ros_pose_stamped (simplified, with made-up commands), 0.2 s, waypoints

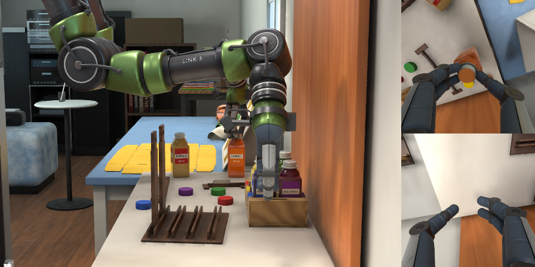R 568 -390 161, 1 7 -100, 7 100 7, 32, tips 0 -25 145, 12 24 147, -12 24 146. L 540 407 134, -4 -6 -100, 52 85 -7, 24, tips 0 21 145, 12 -21 147, -12 -20 147. Base. Camera 475 -1487 425, -2 99 -15, 100 2 0
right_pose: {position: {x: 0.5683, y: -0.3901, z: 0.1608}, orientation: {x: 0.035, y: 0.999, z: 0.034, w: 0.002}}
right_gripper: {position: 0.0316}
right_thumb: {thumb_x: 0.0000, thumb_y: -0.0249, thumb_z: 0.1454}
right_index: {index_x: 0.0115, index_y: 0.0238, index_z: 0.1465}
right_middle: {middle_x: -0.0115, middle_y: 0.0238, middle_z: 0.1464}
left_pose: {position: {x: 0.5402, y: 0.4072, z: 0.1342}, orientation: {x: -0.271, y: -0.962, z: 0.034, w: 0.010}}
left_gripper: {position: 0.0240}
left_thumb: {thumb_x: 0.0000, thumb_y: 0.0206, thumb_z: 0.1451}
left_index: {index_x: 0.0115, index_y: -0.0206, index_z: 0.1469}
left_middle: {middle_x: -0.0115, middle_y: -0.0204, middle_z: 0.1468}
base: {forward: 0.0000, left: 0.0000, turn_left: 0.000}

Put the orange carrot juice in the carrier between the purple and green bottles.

right_pose: {position: {x: 0.5682, y: -0.3902, z: 0.1609}, orientation: {x: 0.035, y: 0.999, z: 0.034, w: 0.002}}
right_gripper: {position: 0.0314}
right_thumb: {thumb_x: 0.0000, thumb_y: -0.0248, thumb_z: 0.1451}
right_index: {index_x: 0.0115, index_y: 0.0235, index_z: 0.1465}
right_middle: {middle_x: -0.0115, middle_y: 0.0239, middle_z: 0.1463}
left_pose: {position: {x: 0.5409, y: 0.4039, z: 0.1561}, orientation: {x: -0.267, y: -0.963, z: 0.034, w: 0.010}}
left_gripper: {position: 0.0082}
left_thumb: {thumb_x: 0.0000, thumb_y: 0.0164, thumb_z: 0.1443}
left_index: {index_x: 0.0115, index_y: -0.0140, index_z: 0.1449}
left_middle: {middle_x: -0.0115, middle_y: -0.0143, middle_z: 0.1448}
base: {forward: 0.0001, left: -0.0002, turn_left: 0.000}
